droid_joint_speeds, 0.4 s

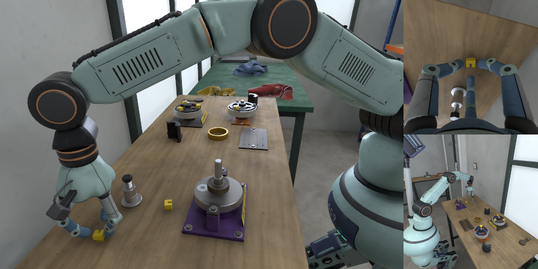R joints -15 43 57 -2 69 45, 601 167 28, 0 1 -100, 87 -48 -1, 34, tips 0 -24 146, 21 13 146, -23 13 147. Torso joints 181. Base. Camera 388 514 388, 3 -90 -44, -100 -1 -3

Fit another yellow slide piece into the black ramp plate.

[0.00, 0.01, 0.00, 0.00, -0.01, 0.00, 0.78, 0.000, 0.010, 0.002, -0.007, -0.005, 0.003, 0.000, 0.000, 0.000, 0.000, 0.000, 0.000, 0.000]
